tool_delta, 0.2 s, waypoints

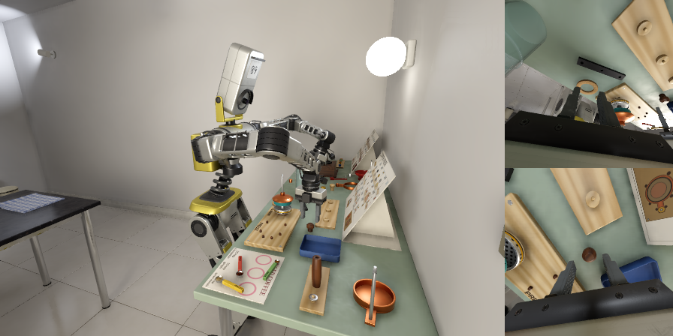R 209 452 904, 0 100 0, 80 0 -60, 50. L 269 372 1219, -45 89 -6, 13 0 -99, 32. Base. Camera 1314, -1 26 97, 100 5 0

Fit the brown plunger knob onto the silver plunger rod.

R500501524500500500500 L500500500500500500500 B500500500
